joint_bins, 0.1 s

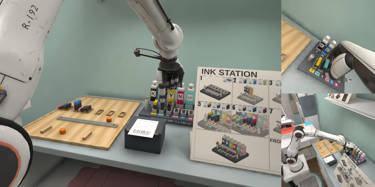R joints 19 23 95 13 32 -41, 720 -167 99, 0 -1 -100, 100 -3 0, 23, tips 21 36 176, 22 96 178, 9 64 89, -15 61 79, -31 60 72. Torso joints 472. Base. Camera -72 -251 347, 93 23 -28, 24 -97 2

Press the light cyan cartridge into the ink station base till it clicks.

128 128 128 128 128 128 15 128 128 128 128 128 128 128 128 128 128 128 128 128 128 128 128 128 128 128
